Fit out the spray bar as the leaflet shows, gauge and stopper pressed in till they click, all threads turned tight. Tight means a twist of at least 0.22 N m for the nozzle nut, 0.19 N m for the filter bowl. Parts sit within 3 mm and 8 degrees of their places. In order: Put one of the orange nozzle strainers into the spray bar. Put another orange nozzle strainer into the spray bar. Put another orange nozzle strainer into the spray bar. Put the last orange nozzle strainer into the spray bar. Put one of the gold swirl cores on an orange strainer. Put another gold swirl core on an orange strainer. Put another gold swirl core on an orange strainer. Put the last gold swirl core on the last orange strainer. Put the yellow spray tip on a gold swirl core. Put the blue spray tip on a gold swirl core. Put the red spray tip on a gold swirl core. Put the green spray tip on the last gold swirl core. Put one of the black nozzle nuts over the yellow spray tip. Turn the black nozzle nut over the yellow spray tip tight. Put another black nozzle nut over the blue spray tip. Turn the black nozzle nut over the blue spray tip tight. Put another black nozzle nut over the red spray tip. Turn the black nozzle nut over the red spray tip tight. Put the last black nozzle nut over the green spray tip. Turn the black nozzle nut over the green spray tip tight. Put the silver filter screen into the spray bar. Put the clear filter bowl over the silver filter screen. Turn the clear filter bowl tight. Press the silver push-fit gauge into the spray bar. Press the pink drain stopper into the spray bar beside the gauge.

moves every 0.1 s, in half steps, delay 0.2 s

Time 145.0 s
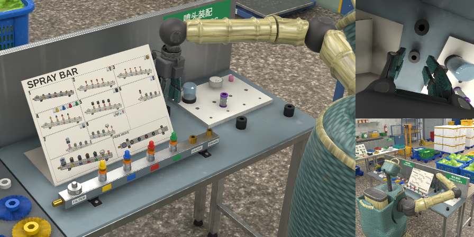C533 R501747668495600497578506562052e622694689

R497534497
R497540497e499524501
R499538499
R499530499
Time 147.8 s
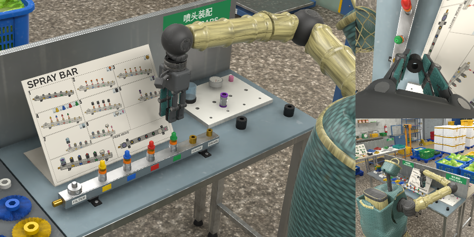C533 R503729618498600499432500574030e608686684

R435468416503434500500e406488449
R435466416501434501500e412486446
R437466415501432501500e417482443
R438468416501432501500e425460436
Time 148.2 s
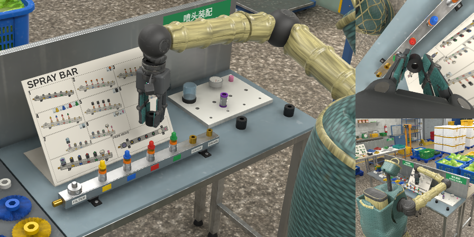C533 R489722600499600499405500532030e587683674

R435466416501432501500e426448429
R435470416501432501500e428464428
R435486416501424499500e425494428
R437508420501420499500e426514429
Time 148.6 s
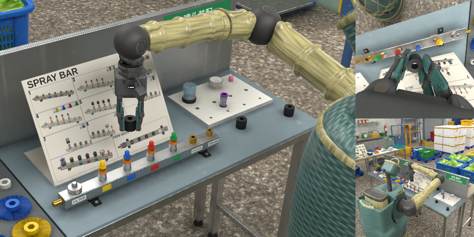C533 R475715582500600499402499482030e569676660

R449536436501444501500e443524447
R468560455500474503500e463536470
R483560477499490501500
R493550493
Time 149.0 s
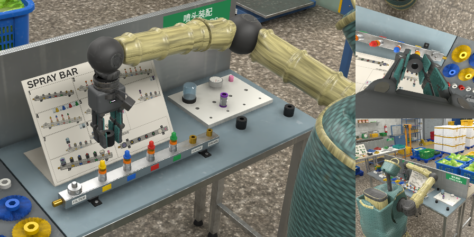C533 R463719567501600500420501440030e554677645

R499528499
R501512501
R501504501
hold
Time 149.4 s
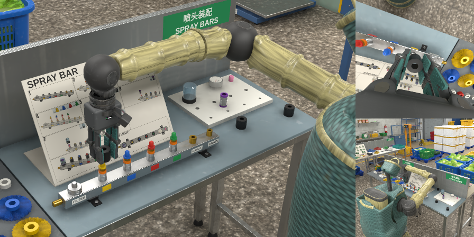C533 R462727565500600500422500438030e551682644

hold
hold
R495504509
R490508518e500510503
R490508518e500510503
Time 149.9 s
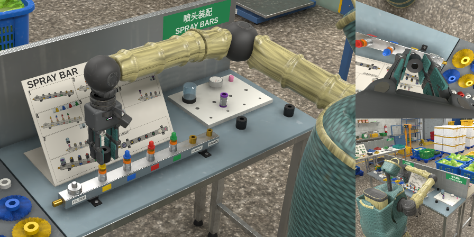C533 R462728565500600500422500438030e551682644

R494510510e500510503
R497514503e500510503
R499520501e499510501
R499526501e500512503
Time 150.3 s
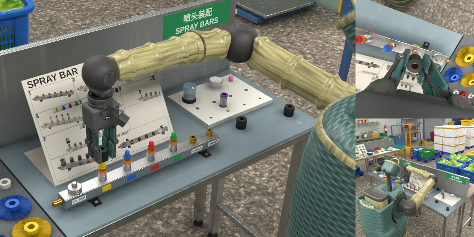C533 R460730568500600500422500438030e552684645

R500528500e500514503
R501530499e499516501
R500530500e499516501
R500528500e499514501
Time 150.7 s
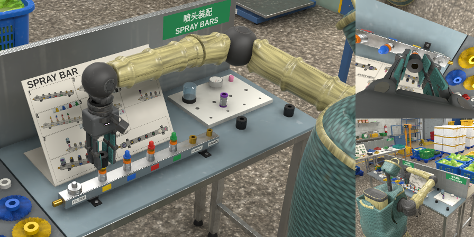C533 R460735568500600500422500438030e552686645

R500524500e499512501
Re499510501
hold
hold
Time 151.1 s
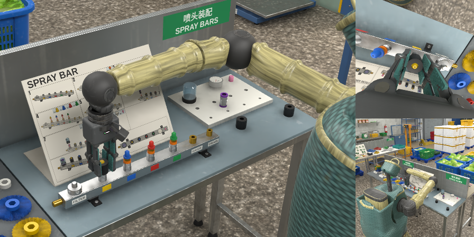C533 R460741568500600500422500438030e551689645

hold
R500506500501528501500
R499506499501558501500e500496500
R499506499500580500500
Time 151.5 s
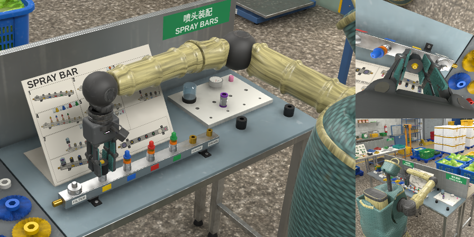C533 R460741568500600499422500438030e551690646

R497506497500594500500e500492497
R498506496500602500500e500494497
R501506496500604500500
R501502499499604501500e503484500
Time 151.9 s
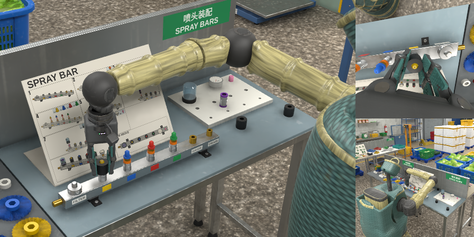C533 R460741568500600500401500487030e551688645

R501500499499602501500e504488501
R501500501499602501500e504486501
R501500501500602503500e504484501
R500500503501602501500e503484500
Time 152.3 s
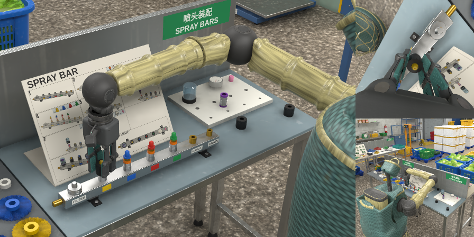C533 R460741568500600500419500559030e552685645

R499500501500602500500e501486499
R497500500499604501500e501480496
R496500499501604501500e500482494
R497500497501602501500
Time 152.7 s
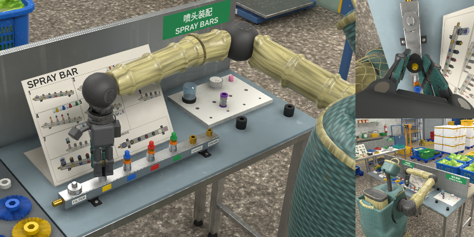C533 R460741568500600500482500598030e552682645

R500500497500602503500e504474496
R501500499500602503500e505476497
R503500500499602501500e504480498
R503500500500602503500e504478498
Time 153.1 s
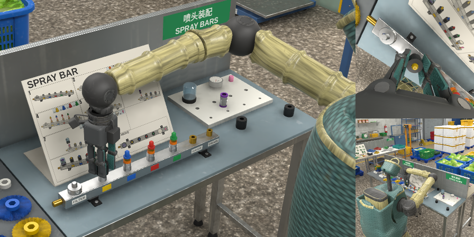C533 R460741568500600500556500583030e553677644

R501500501500602503500
R500500500499602501500e505472494
R500498500500598503500e502480494
R500498500500570503500
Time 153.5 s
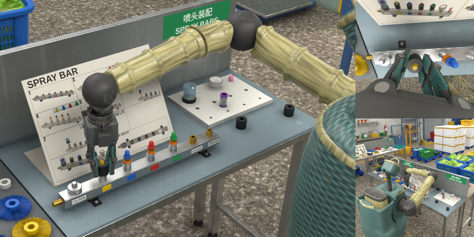C533 R460741568500600500598500522030e553672642

R500498500500538503500
R500498500500516503500
hold
hold
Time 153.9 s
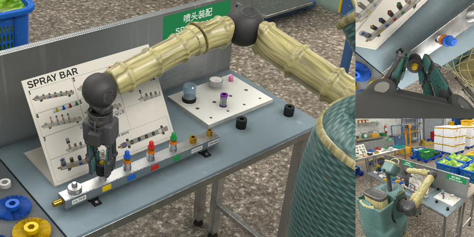C533 R460741568501600500595499470030e554668641

R500498500501500501511
hold
hold
hold
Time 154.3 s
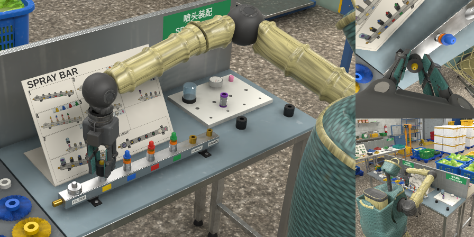C533 R460741568500600500595500468035e554668641

R500500500500496500500
R499500499500472500500e499512504
R499500499500446500500
R500502500500420500500e498526509
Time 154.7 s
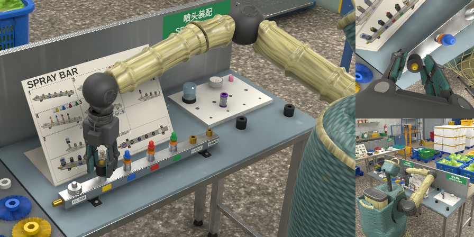C533 R460741568500600500595500469041e554667641

R501500499500404500500e498528509
R501500499500398500500e496528507
R500498500501396499500e498524506
R500500500501394499500e496524504
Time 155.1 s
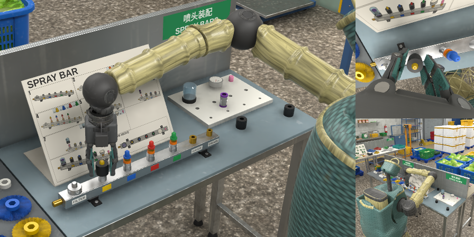C533 R460741568500600500597500523041e553672643

R500502500500394500500e498524506
R500500500500396500500e498524506
R500500500501396499500e497522503
R500500500503396500500e497520503
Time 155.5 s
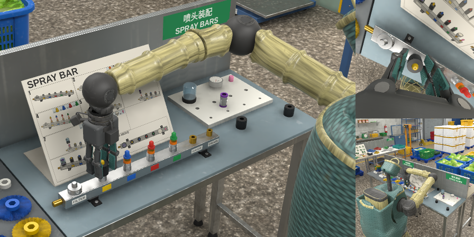C533 R460741568500600500553500585041e553677644

R501500499500394500500
R500500500500394500500e500514503
R500500500500396500500e497522503
R500500500501396499500e496522502
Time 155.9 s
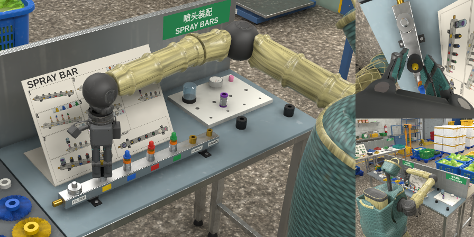C533 R460741568500600500478500598041e552682645

R500498500501396499500e497514500
R501502499500394500500e499516501
R500500500500394500500e499516501
R500498500501396501500e499514501
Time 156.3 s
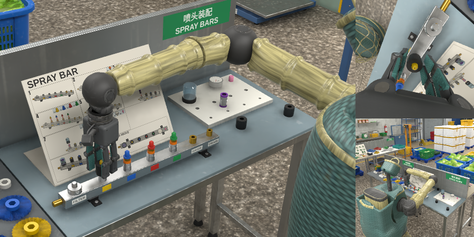C533 R460741568500600500416500554041e552686645

R501500499501396501500
R500500500501394499500e500508500
R500500500501394499500e497518500
R499502499500396500500
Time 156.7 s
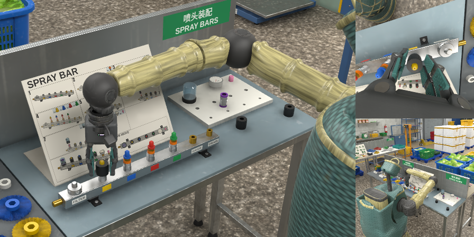C533 R460741568500600500402500479041e552688646

R500500500500396500500e499510501
R501498499501396499500e500512500
R500500500501396499500e499510499
R500500500500396500500e500512503
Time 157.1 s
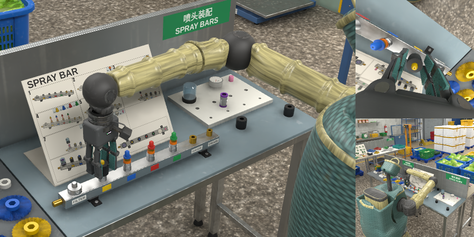C533 R460741568500600500446500416041e551691646

R500498500500400500500e500512503
R500500500500428500500
R500502500500460500500
R500498500500484500500
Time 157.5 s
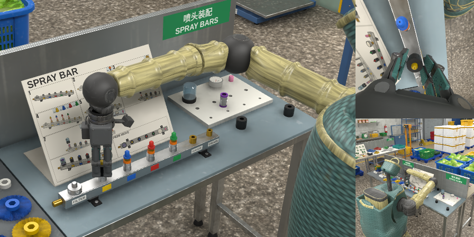C533 R460741568500600500519500402041e551693646

hold
hold
R500500500500500500482
hold
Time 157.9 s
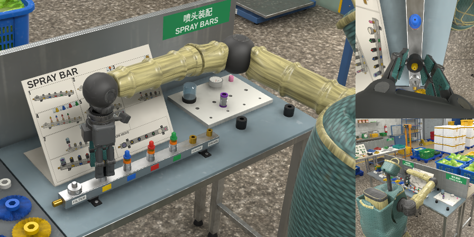C533 R460741568500600500536500407041e551693646

hold
R500500500
R500500500500504500500
R500500500500528500500e499502499
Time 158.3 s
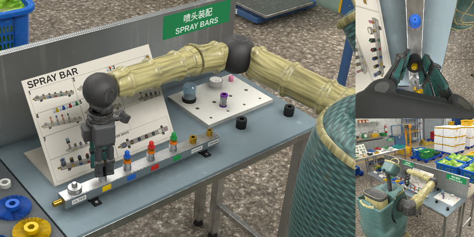C533 R460741568500600500537500407030e551693646

R500500500500554500490
R500500500500580500500e500496500
R500500500500596500500e500496500
R500500500500604500500e501490499
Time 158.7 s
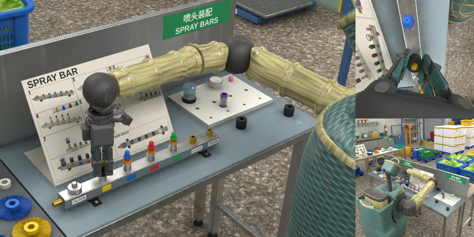C533 R460741568500600500517500401030e551693646

R500500500500604500500e501488499
R500500500500604500500e501488499
R500500500500606500500e500490500
R500500500499606501500e501490501
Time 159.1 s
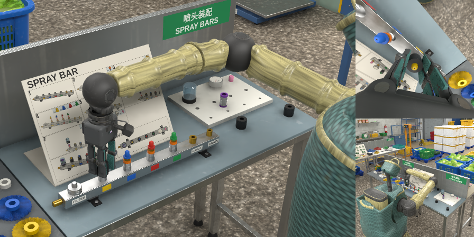C533 R460741568500600500446500416030e551691645

R500500500500606503500e501490501
R500498500499604501500
R500498500499604501500e503486500
R500498500500606503500e503488500
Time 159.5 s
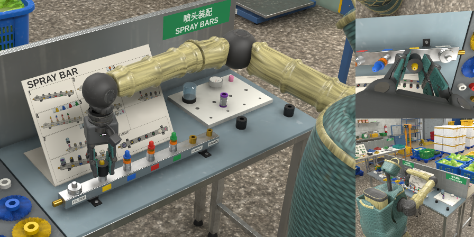C533 R460741568500600500402500479030e551689645

R500498500500606503500e503488500
R500498500500604503500e503484500
R500498500500598503500
R500498500500562503500e503484500
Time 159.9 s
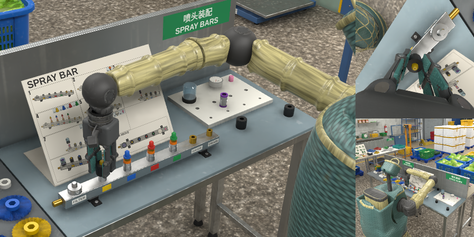C533 R460741568501600500416501554030e552686645

R500498500501522501500
hold
hold
hold
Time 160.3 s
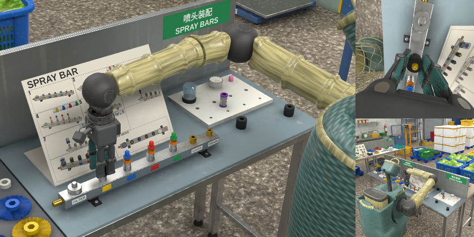C533 R460742568501600500449501586030e552683645

hold
hold
R500496500
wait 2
R500496500501544501500e500496500
R500496500500588503500
R499496499500604503500e503478497
R500496500501604501500e503482497
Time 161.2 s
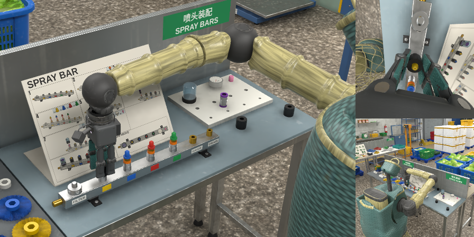C533 R460742568501600500460500591030e552683645

R500496500501606501500
R500496500501606501500e504474496
R500496500501604501500e502476494
R500496500501604501500e502474494
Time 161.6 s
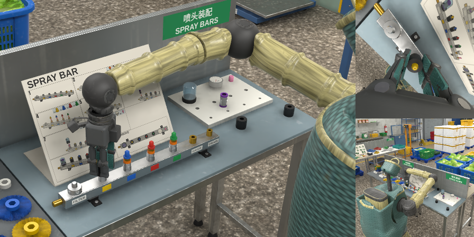C533 R460742568500600500535500594030e552679644

R500496500501606501500e502474494
R500496500501606501500
R500496500501604501500e502472491
R500496500501598501500
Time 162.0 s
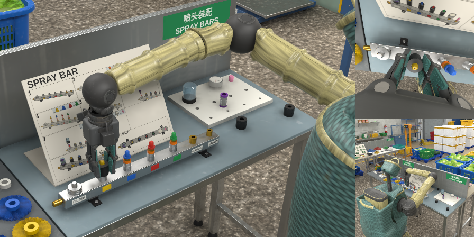C533 R460742568500600500591500542030e553675643

R500496500501572501500e502480494
R500496500501540501500
R500496500501516501500
hold
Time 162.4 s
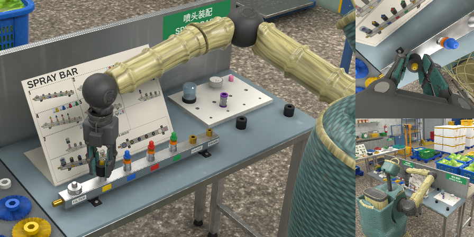C533 R460742568500600500597500475030e553670642

hold
R500496500501500501511
hold
R500496500
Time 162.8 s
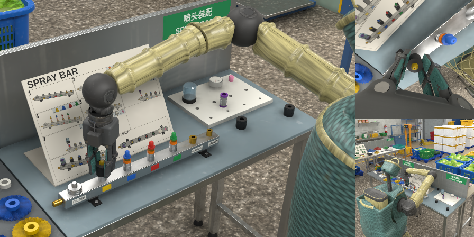C533 R460742568500600500595500468030e554669642

R500500500500500500500
R500500500500496500500
R500500500500474500500
R500500500500446500500e499514504
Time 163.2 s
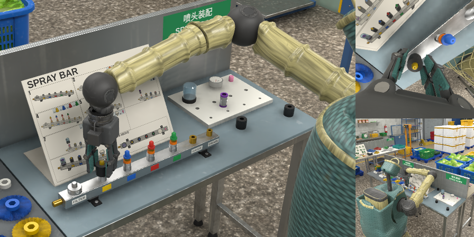C533 R460741568500600500595500468041e554669642

R500500500500420500500e496526507
R500500500501404499500e496528507
R501500499501396499500e496524504
R500500497500394500500e498526506
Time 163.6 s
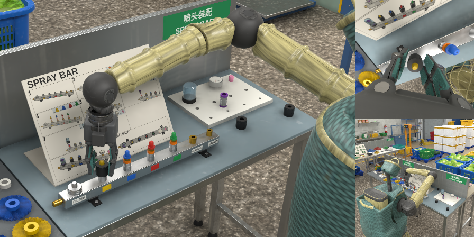C533 R460741568500600500600500504041e553671643

R500500500500394500500e498524506
R499500501501396499500e497520503
R501500499501396499500e497520503
R501500499500396500500e498524506
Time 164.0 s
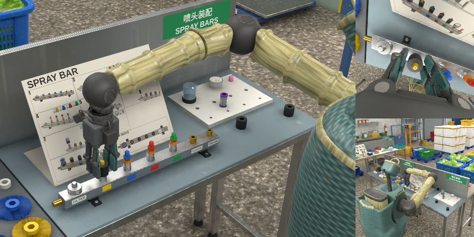C533 R460741568500600500568500573041e553677644

R500500500500396500500e499518504
R500500500500396500500e497520503
R501500499501394499500e497522503
R500500500501394501500
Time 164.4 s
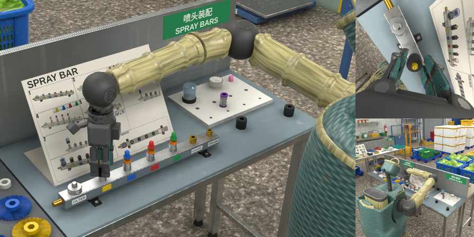C533 R460741568500600500497500600041e552681645

R500500500501396501500e499514501
R500500500501396499500e497518500
R500500500501396499500e497518500
R499498499500396500500e499514501
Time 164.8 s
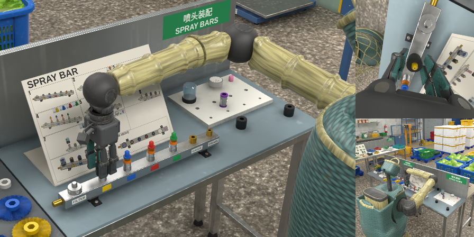C533 R460741568499600500428500569041e552685645

R501498499500396500500e499514501
R500500500501394499500e499514501
R500502500501394499500e499514501
R500500500500394500500e499512501
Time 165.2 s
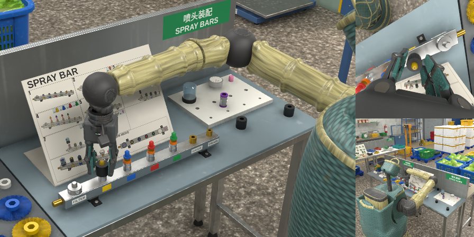C533 R460741568500600500400500499041e551688645

R500500500500394500500e500508500
R500500500500396500500e500506500
R501500499500396500500e499512501
R500498500500396500500e500512503
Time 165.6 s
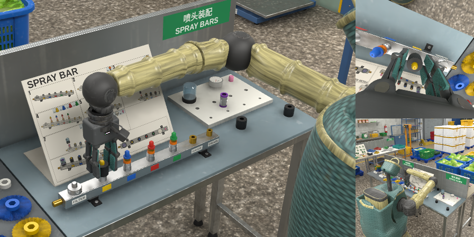C533 R460741568500600500431500428041e551691646

R500502500500396500500e499508499
R500500500501400501500e497506497
R501498499501428501500
R501498499500460500500
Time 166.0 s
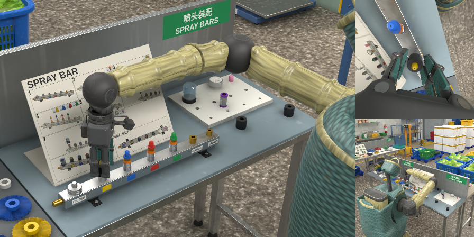C533 R460741568500600500501500400041e551693646

hold
R497500500500496500500e497504497
Re499504499
R501500499500500500482
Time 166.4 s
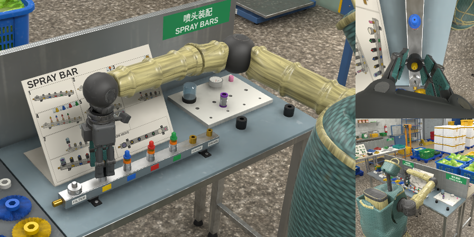C533 R460741568500600500536500407041e551693646

hold
hold
hold
R500498500500516500500
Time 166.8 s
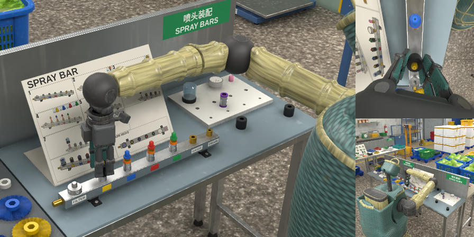C533 R460741568500600500537500407032e551693646

R500498500500542500500e499500499
R500498500500568500490
R500498500500588500500e500496500
R500498500500600500500
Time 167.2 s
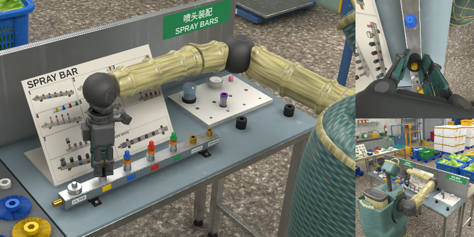C533 R460741568500600500523500403031e551693646

R500498500500604500500e501490499
R500498500499606501500e500496500
R500498500499606501500
R500498500499606501500e503484500
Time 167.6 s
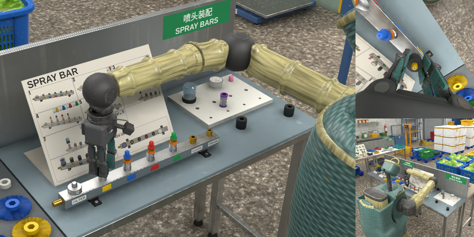C533 R460741568500600500455500411031e551691645

R500498500499604501500e503492500
R500498500499604501500e501494501
R500498500499604501500e503488503
R500498500500606503500e504484501
